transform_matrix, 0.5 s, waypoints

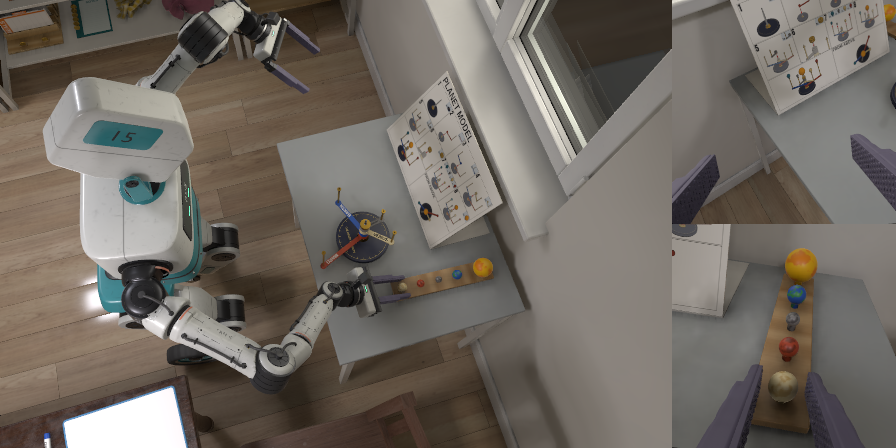R 672 -200 37, 84 12 -53, 14 -99 0, 42. L 482 401 266, 69 -27 -68, -33 -94 4, 128. Base. Camera 387 -583 1646, 7 35 -93, 99 -14 3
right matrix: 0.525 0.144 0.839 0.672 0.078 -0.990 0.122 -0.200 0.848 0.001 -0.530 0.037; gripper: 0.042
left matrix: 0.647 -0.333 0.686 0.482 -0.200 -0.942 -0.268 0.401 0.736 0.036 -0.676 0.266; gripper: 0.128
base: 0.000 0.000 0.000

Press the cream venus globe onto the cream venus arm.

right matrix: 0.525 0.143 0.839 0.671 0.076 -0.990 0.121 -0.200 0.847 0.000 -0.531 0.037; gripper: 0.000
